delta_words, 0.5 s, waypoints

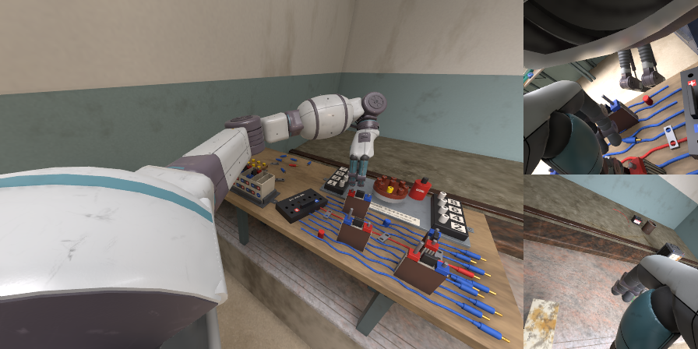R 677 138 -72, 0 100 0, 94 0 33, 119, tips 21 -14 152, 30 130 154, 6 130 155. L 336 340 530, 14 98 -13, 43 6 90, 16, tips 21 -39 153, 34 -76 155, 9 -76 155. Base. Head 70 31. Camera 496, 0 52 86, 100 0 0

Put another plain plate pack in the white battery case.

R left 1 up 1 tipaway 0 L right 30 down 3 near 13 cw 6 close 1t500500500i501500500m500500500 B500500500
